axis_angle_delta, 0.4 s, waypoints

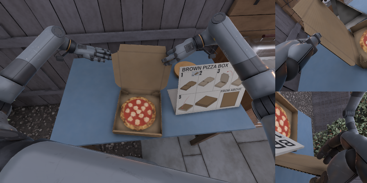R 629 -45 1073, 29 59 -75, -80 58 14, 40, tips 17 18 124, 26 75 124, 6 75 125, -13 40 67. L 573 348 1017, 7 -16 -99, -47 87 -17, 27, tips 58 -103 74, 33 -141 99, 6 -153 101, -22 -144 97. Base. Head 12 56. Camera 121 16 1503, 54 11 -83, 20 -98 0

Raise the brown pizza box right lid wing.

right position: -0.3 0.3 -0.1; rotation: -0.18 -0.01 -0.98 6.7; gripper: 4.0; thumb: 0.0 0.0 0.0; index: 0.0 0.0 0.0; middle: 0.0 0.0 0.0; ring: 0.0 0.0 0.0
left position: 0.3 1.3 0.1; rotation: 0.27 -0.76 -0.59 0.1; gripper: 2.7; thumb: 0.1 0.0 0.0; index: 0.0 0.0 -0.1; middle: 0.0 -0.1 0.0; ring: 0.0 0.0 0.0
base: 0.0 0.0 0.0
